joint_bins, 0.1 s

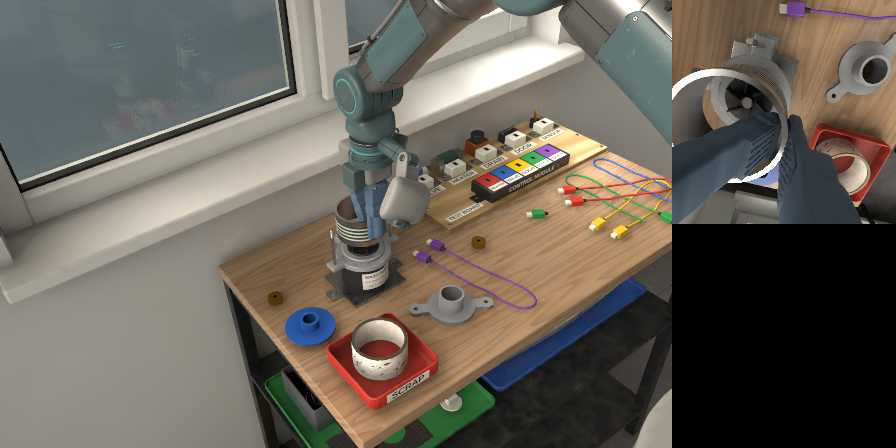R joints 2 53 82 0 45 -90, 672 -20 145, -1 1 -100, -100 4 1, 4. Torso joints 257. Camera 25 460 783, 67 -42 -61, -58 -81 -8

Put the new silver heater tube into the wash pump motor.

128 128 128 128 127 128 0 128
